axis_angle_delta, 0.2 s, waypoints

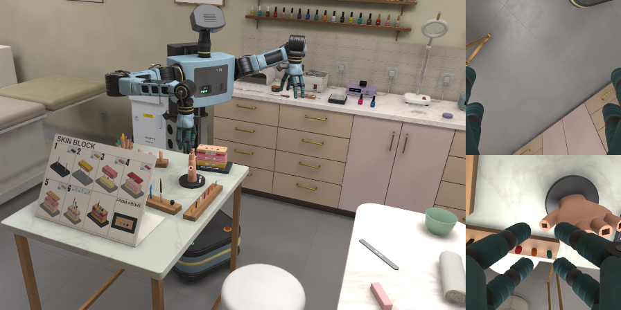R 436 -342 196, 0 1 -100, -66 75 1, 19, tips 19 -18 131, 19 17 131, -19 17 131, -19 -18 131. L 424 236 329, 0 0 -100, -97 26 0, 112, tips 19 66 131, 19 -66 131, -19 -66 131, -19 66 131. Base. Camera 1664 -1105 809, -71 57 -41, 62 79 4

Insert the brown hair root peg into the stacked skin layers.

right position: 3.9 -6.1 -1.7; rotation: -1.00 0.10 -0.01 1.0; gripper: 2.0; thumb: 0.0 0.0 0.0; index: 0.0 0.1 0.0; middle: 0.0 0.1 0.0; ring: 0.0 -0.1 0.0
left position: 0.0 0.0 0.0; rotation: 0.48 -0.88 0.02 0.1
base: 0.0 0.0 0.0
